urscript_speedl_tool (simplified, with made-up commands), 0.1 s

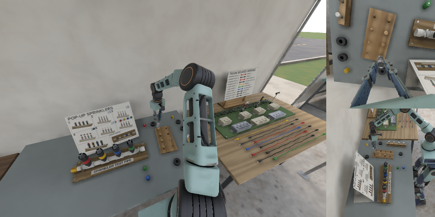R -40 602 623, -1 100 1, -74 0 -68, 26. Base. Camera 755, 0 62 78, 100 0 0

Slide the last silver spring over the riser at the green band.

speedl(in_tool([0.003, 0.105, -0.187, 0.00, 0.00, 0.00]), a=5)
rq_move(216)
set_base([0.000, 0.000, 0.00])
